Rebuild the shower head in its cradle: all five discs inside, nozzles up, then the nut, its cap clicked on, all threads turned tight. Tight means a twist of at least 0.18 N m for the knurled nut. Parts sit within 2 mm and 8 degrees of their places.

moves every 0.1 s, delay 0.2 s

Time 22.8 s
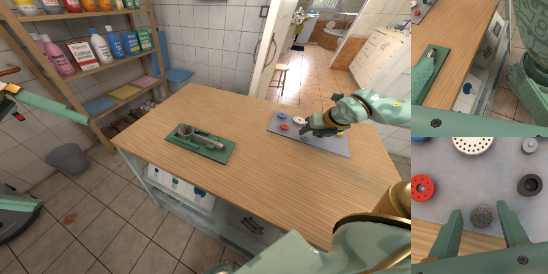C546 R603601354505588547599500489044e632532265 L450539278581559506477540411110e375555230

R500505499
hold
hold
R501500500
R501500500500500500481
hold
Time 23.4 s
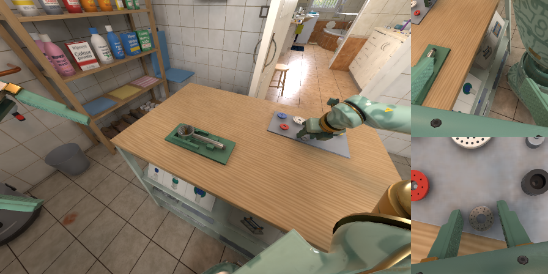C546 R603605354505588546599500489044e631533266 L450539278581559506477540411110e375555230

hold
hold
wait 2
R500489500e501502496
R498478500500499500500
R491467502500497500500
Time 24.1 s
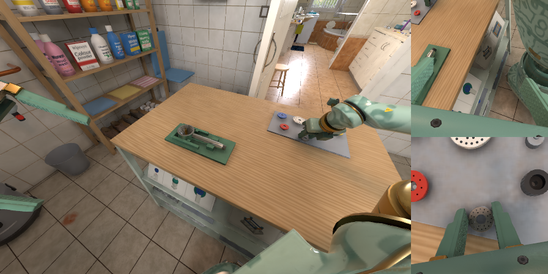C546 R604605354505589546599500489031e631533266 L450539278581559506477540411110e375555230

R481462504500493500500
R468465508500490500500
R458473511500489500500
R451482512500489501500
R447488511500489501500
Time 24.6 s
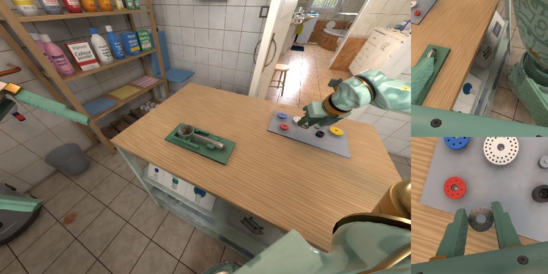C546 R594588357501588547600499500031e631532267 L450539278581559506477540411110e375555230

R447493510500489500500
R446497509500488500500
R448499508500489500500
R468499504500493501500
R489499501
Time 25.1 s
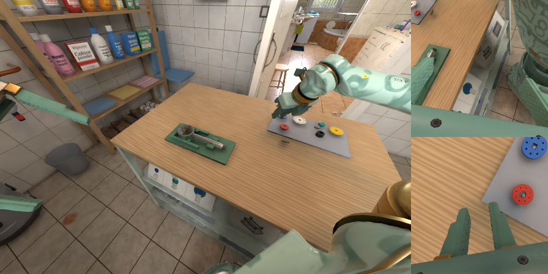C546 R566583362491588546598500520025e626537285 L450539278581559506477540411110e375555230

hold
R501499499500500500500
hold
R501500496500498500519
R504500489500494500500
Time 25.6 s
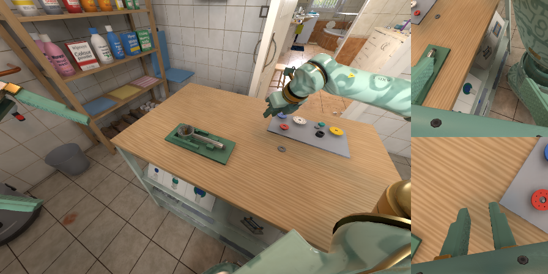C546 R561583362489589545597500524025e623539290 L450539278581559506477540411110e375555230

R508499480499490500500
R512499472499486500500
R515503466499483500500
R516511463499482500500
R514520467499482500500
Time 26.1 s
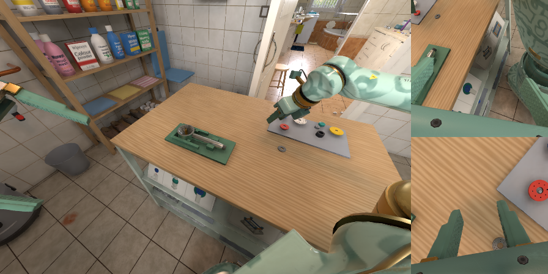C546 R565583353482589542592500540044e627535282 L450539278581559506477540411110e375555230

R509528477499483500500
R504529488498485500500
R502524494498488500500
R500515497499492500500
R500507499500496500500
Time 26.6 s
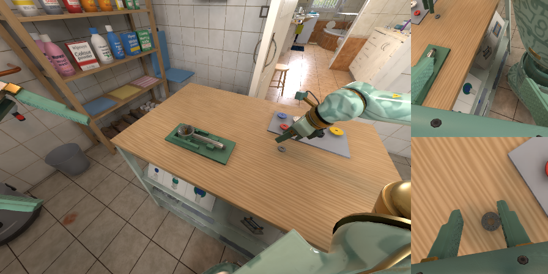C546 R569595341471590533576500565044e631530267 L450539278581559506477540411110e375555230

hold
hold
hold
R504497499500503500500
R508495498500506500500e501501493
R510497498500506500500
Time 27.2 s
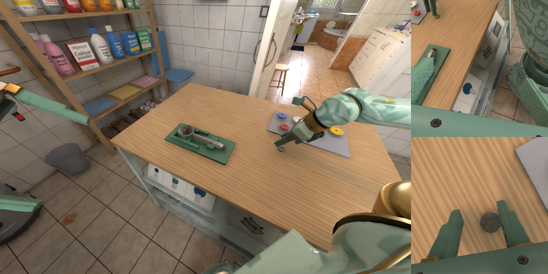C546 R569598341469590532572500569044e631530268 L450539278581559506477540411110e375555230

R508501498500505500500
R505503499500504499500
hold
R501500499500500500500
R500499500
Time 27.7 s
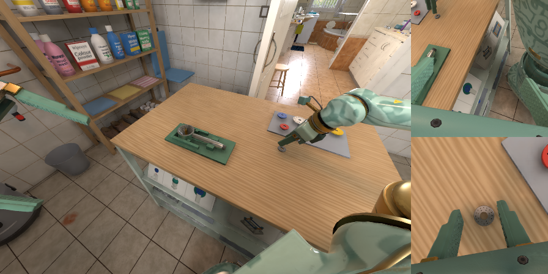C546 R573598340473590534578500562044e631530265 L450539278581559506477540411110e375555230

R500499500
R500501500
R501510500
R501520500
R500521500
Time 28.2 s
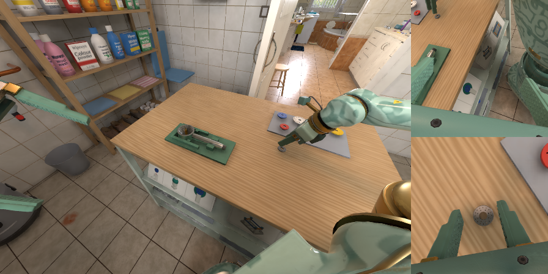C546 R573598340473590534578500562044e631530265 L450539278581559506477540411110e375555230

R500517499
R500510499
R500505500
hold
hold
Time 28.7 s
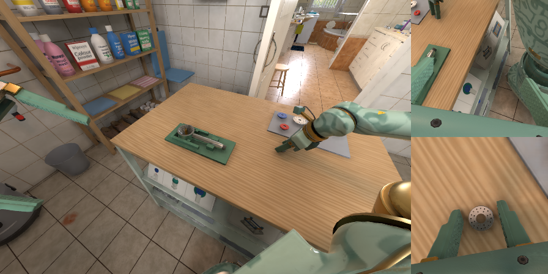C546 R573607340472590534578500562044e631531268 L450539278581559506477540411110e375555230

R501501500500500500481
hold
hold
hold
hold
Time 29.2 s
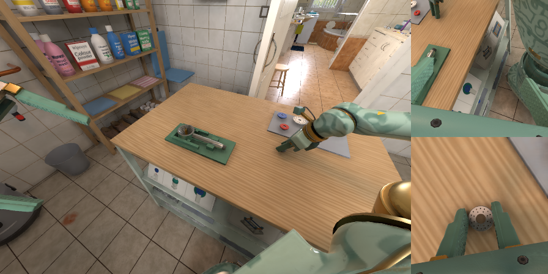C546 R573607340472590534578501562030e631531268 L450539278581559506477540411110e375555230

hold
R499490500
R498477500
R491463501500499500500
R481457503500497500500e499502505
R468461506500496500500e496508520
R456468508500496500500e492514535
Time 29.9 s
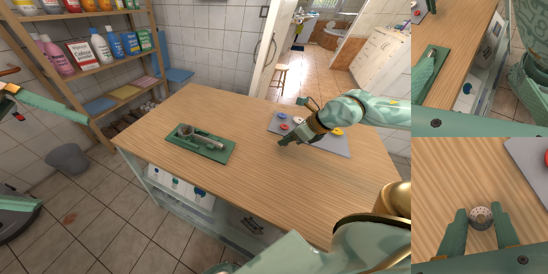C546 R571596341472590534578500563030e631530266 L450539278581559506477540411110e375555230

R448479509500496500500
R444487510500496500500
R443494510500495501500
R442497510500495501500
R443498510500496500500
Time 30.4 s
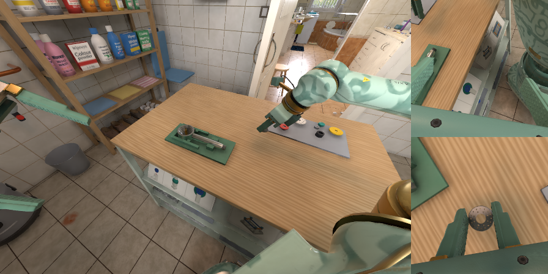C546 R546584345470590532573500569030e626537285 L450540278581559506477540411110e375555230

R443499510501496500500
R443500510501495501500
R443500509500495501500
R443500509500496500500
R443500509501496500500
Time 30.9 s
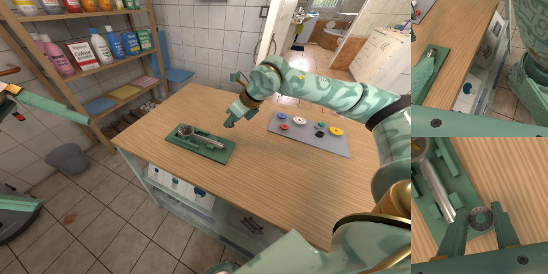C546 R516583350467590529566500575030e606547311 L450540278581559506477540411110e375555230

R443501510501496501500
R445502510501495501500
R447505509501495501500
R451507509501496501500
R463510507501496500500
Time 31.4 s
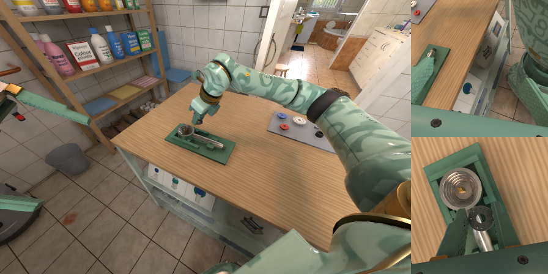C546 R486584355465590526560500580030e578550325 L450540278581559506477540411110e375555230

R477511504500497500500
R490507502
hold
hold
hold
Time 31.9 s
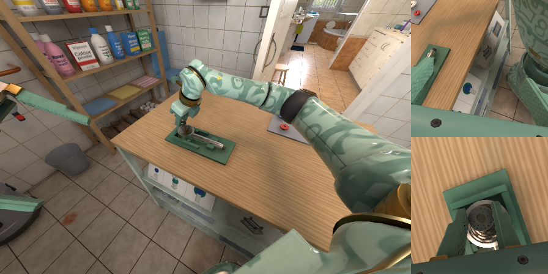C546 R472588358464590524556500583030e562552328 L450540278581559506477540411110e375555230

hold
hold
R501500500
R502500500
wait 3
R505507496
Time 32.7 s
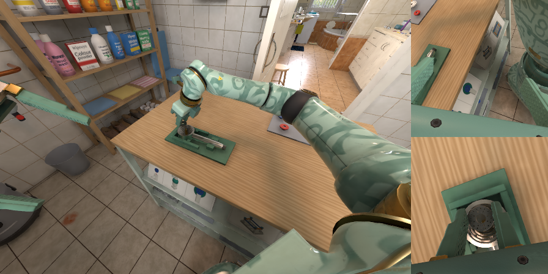C546 R472588358464590525556500583030e563552328 L450540278581559506477540411110e375555230

R509514494
R508517495
R504514498
R501510499
R500505500501500500510
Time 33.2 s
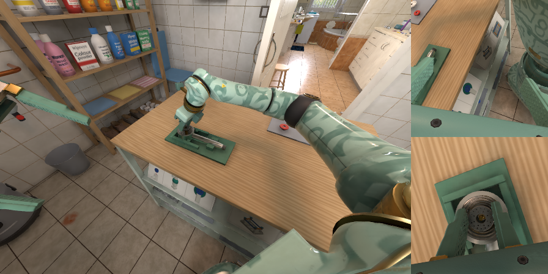C546 R475594356464590525556500583030e566555327 L450540278581559506477540411110e375555230

R500502499501500500504
R500500499500500500500
hold
hold
hold
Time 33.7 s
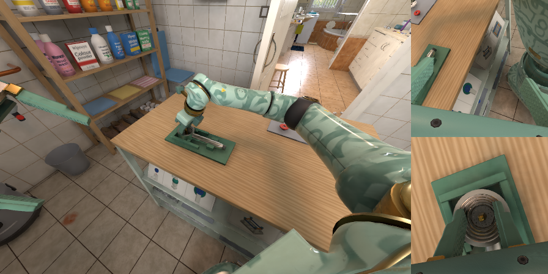C546 R475596356464590525556500583034e566557327 L450540278581559506477540411110e375555230

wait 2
R501490500
R505481500
R520479502500503500500
R537484504500507500516
R548489506501510500500
R552494506501511500500
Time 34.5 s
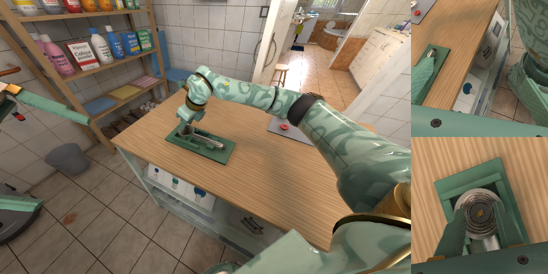C546 R478590357464590525558500582034e569554327 L450540278581559506477540411110e376555230

R554497506501511500500
R554498506500511500500
R555499506500512500500
R555499506501512500500
R554499506501512500500
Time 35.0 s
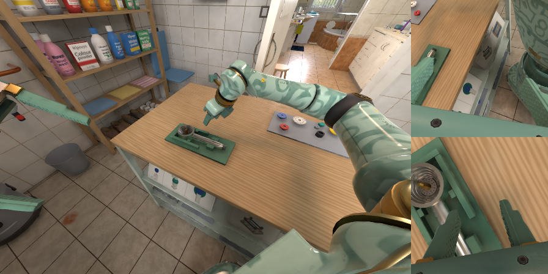C546 R505587360469589533572499569050e591551320 L450540278581559506477540411110e375555230

R555499506500512500500
R555499507500512500500
R555499506501511500500
R554499506501511500500
R555499506501512500500
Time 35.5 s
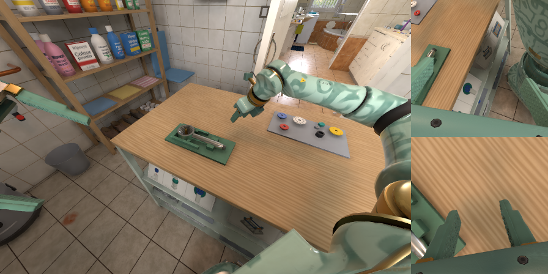C546 R534587364476589540585500552050e610547306 L450540278581559506477540411110e375555230

R555500506501512500500
R555501505501512500500
R554504505500512500500
R553507505500512500500
R549511505501511500500e510494480
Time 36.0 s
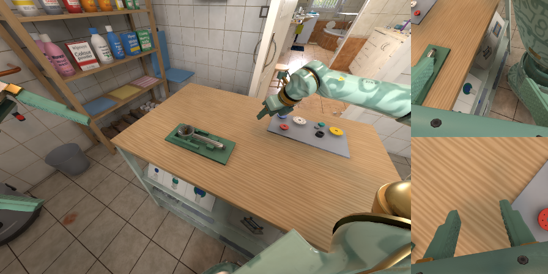C546 R562588367484588545594500533050e623539291 L450540278581559506477540411110e375555230

R543516504501511499500e506496486
R528518503501509500500e503498493
R515518501501507500500
R506511500
hold
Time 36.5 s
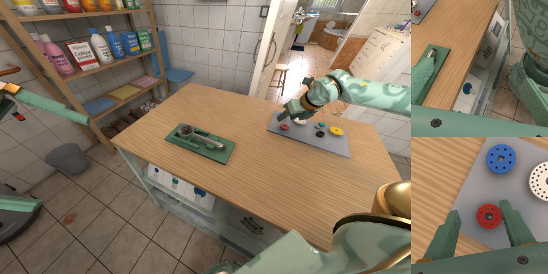C546 R585594370493587548599500514050e627535282 L450539278581559506477540411110e375555230

hold
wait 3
R499499500
hold
R499499500
hold
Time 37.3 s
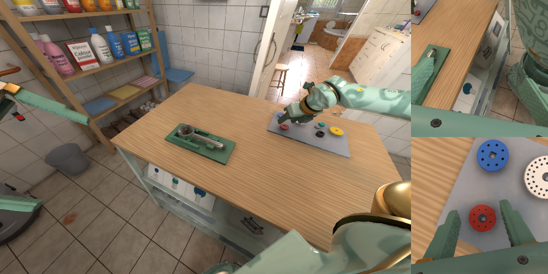C546 R586597370494587549599500511050e627535282 L450539278581559506477540411110e375555230

hold
R501502499
R501504498
R501509498
R501512499
R501510500
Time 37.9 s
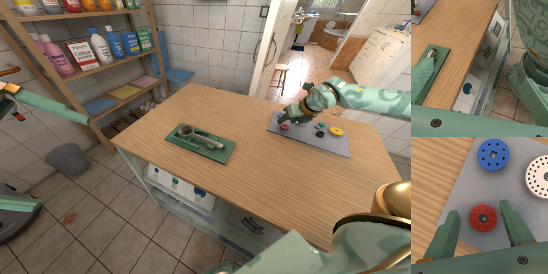C546 R586598370494587549599500511050e627535282 L450539278581559506477540411110e375555230

R500505500
hold
hold
R500500499500500499481
hold
